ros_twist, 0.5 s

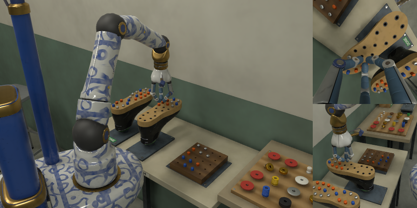R 449 297 205, 0 0 -100, -61 79 0, 7, tips 0 -13 145, 9 6 145, -9 5 145. Base. Camera -112 -859 862, 37 80 -47, 90 -43 -2

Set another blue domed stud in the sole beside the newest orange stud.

twist: {linear: {x: -0.011, y: -0.229, z: -0.012}, angular: {x: 0.00, y: 0.00, z: 0.00}}
gripper: {position: 0.020}
thumb: {thumb_x: 0.000, thumb_y: 0.000, thumb_z: 0.000}
index: {index_x: 0.000, index_y: 0.000, index_z: 0.000}
middle: {middle_x: 0.000, middle_y: 0.000, middle_z: 0.000}
cmd_vel: {linear: {x: 0.000, y: 0.000}, angular: {z: 0.000}}
